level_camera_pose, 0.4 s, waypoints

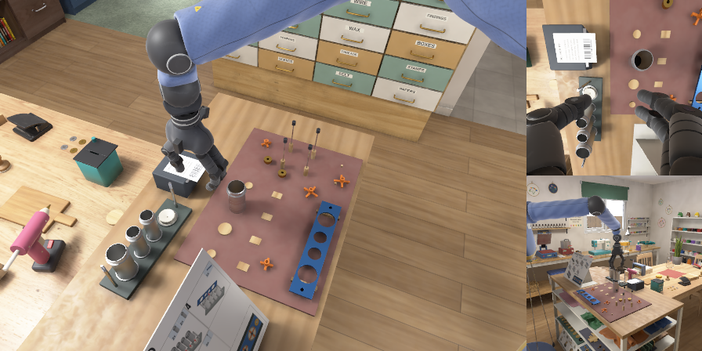R -153 696 575, -1 100 1, 90 1 -43, 75, tips 0 -50 176, 15 47 177, -15 48 178. Base. Camera 909, 2 77 63, 100 -2 0
R462674394499600501590501457075t500500500i500500500m500500500 B500500500

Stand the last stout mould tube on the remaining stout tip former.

R483678403499600500590501457075
